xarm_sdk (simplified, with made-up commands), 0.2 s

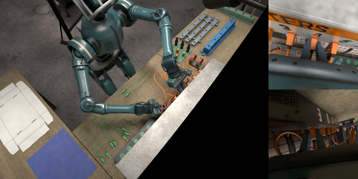R 580 -97 71, 49 71 -51, -83 56 -1, 15. L 645 -39 266, 54 -5 -84, -10 -100 -1, 15. Base. Camera 779 -538 1134, -37 35 -86, 79 61 -9
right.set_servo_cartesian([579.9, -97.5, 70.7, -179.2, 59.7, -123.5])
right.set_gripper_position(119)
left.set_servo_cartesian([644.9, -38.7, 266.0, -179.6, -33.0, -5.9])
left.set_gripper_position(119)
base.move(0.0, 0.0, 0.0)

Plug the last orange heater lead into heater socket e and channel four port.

right.set_servo_cartesian([579.8, -98.4, 37.2, -179.3, 56.3, -123.2])
right.set_gripper_position(2)
left.set_servo_cartesian([663.0, -40.7, 265.4, -180.2, -35.1, -6.0])
left.set_gripper_position(3)
base.move(0.1, -0.1, 0.0)
